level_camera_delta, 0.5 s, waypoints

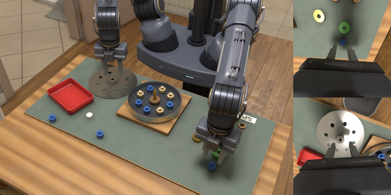R -132 754 940, 0 100 0, 99 0 -11, 44. L 185 752 548, 0 100 0, 86 0 -51, 35. Base. Camera 822, -1 69 73, 100 1 0

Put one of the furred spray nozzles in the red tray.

R550477449500524500491 L500500500 B500500500
